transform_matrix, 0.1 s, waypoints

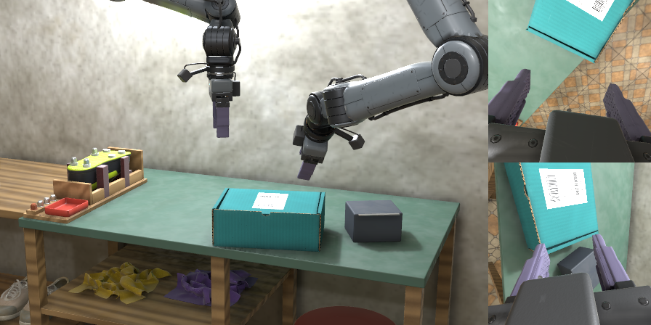R 243 -61 222, 54 39 -74, 74 19 64, 56. L 280 167 278, 1 0 -100, -87 -49 -1, 94. Base. Camera -1396 -601 669, 89 38 -25, 39 -92 0
right matrix: -0.394 0.742 0.542 0.243 0.900 0.193 0.391 -0.061 0.186 0.642 -0.744 0.222; gripper: 0.056
left matrix: 0.494 -0.869 0.007 0.280 -0.869 -0.494 0.000 0.167 0.004 -0.006 -1.000 0.278; gripper: 0.094
base: 0.000 0.000 0.000

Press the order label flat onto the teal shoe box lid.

done
